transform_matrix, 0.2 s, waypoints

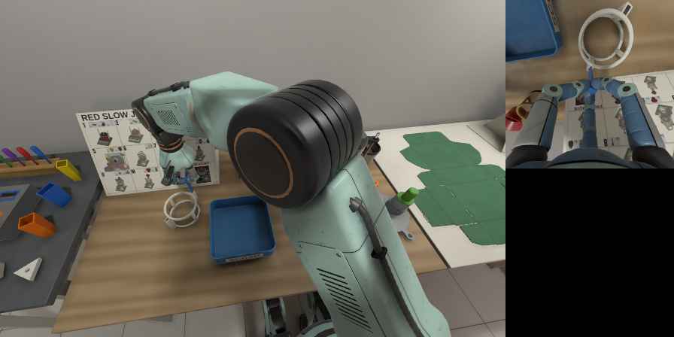R 446 354 141, 0 1 -100, 62 79 1, 5, tips 0 -8 144, 10 6 145, -10 6 145. Base. Head -8 51. Camera 56 199 644, 62 -9 -78, -14 -99 0
matrix: -0.788 0.615 0.004 0.446 0.615 0.788 0.008 0.354 0.001 0.009 -1.000 0.141; gripper: 0.005; thumb: 0.000 -0.008 0.144; index: 0.010 0.006 0.145; middle: -0.010 0.006 0.145
base: 0.000 0.000 0.000
head: -0.139 0.890

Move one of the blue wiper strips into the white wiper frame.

matrix: -0.788 0.615 0.002 0.446 0.615 0.788 0.004 0.354 0.001 0.004 -1.000 0.139; gripper: 0.000; thumb: 0.000 -0.002 0.141; index: -0.005 0.001 0.137; middle: 0.005 0.000 0.136
head: -0.136 0.890
